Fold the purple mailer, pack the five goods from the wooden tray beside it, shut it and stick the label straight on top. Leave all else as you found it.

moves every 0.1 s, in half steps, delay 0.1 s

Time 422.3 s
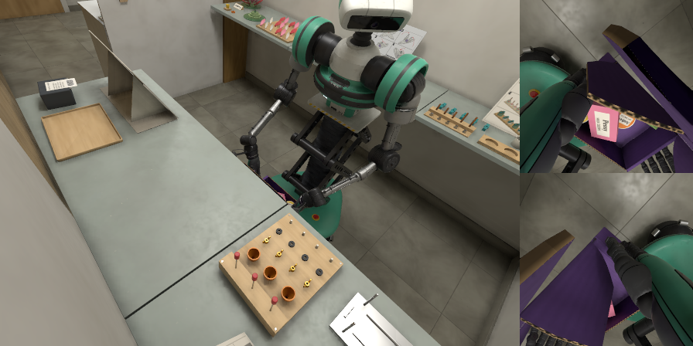C547 R531742460563538432473592527029t556604574i527643597m504652603r482644599l460623585e553676555 L555743435439538569476408530029t556396574i527357597m504347602r482354594l460377585e649676448

R524412497489498493500i500501499r500502495 L499410526r500501502
R523410496i500500499r500502495 L498410524508502509500
R523412496489498493500i500497503r500501499 L497410523
R520410495i500499501m501479518r500498503 L496410521
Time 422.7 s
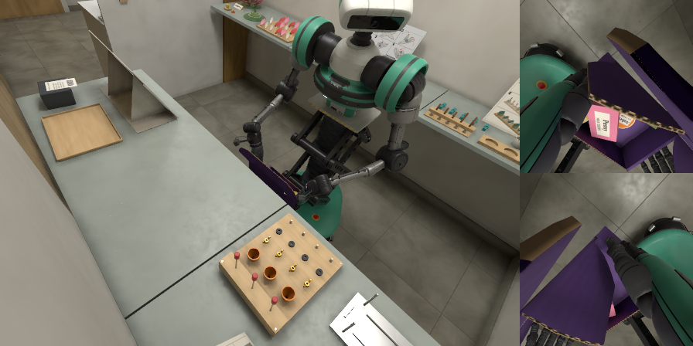C547 R534725462562538432472592526030t556604574i527644597m504653602r482646594l460623585e554675562 L557725437439538569476408530029t556396574i527357597m504347602r482355597l460377585e657674447

R519410493i500499500r500498504 L495410519
R516410491i500499500 L493410516509502511500m500520518
R514410489489498493500 L493410516
R514410489i500501500 L490408515
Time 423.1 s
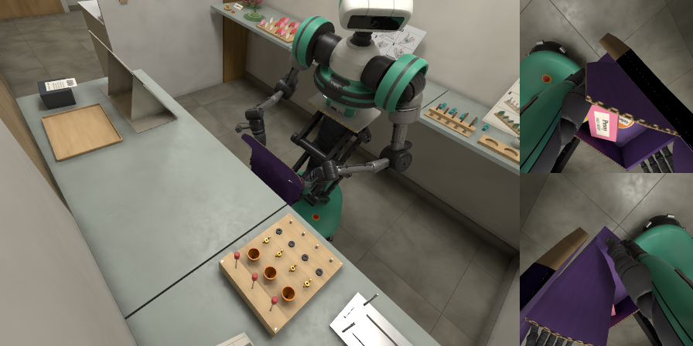C547 R534708463562538432472592526030t556604574i527643596m504653602r482645597l460623585e553674564 L557708438438538569477407531030t555396574i527357597m504347602r482355597l460377585e660673446

R514410489i500501500m501479518 L489408513
R513410490i500500501 L489410513
R512410488i500499501 L491410512
R512410488489500493500e476498486 L491410512508502509500
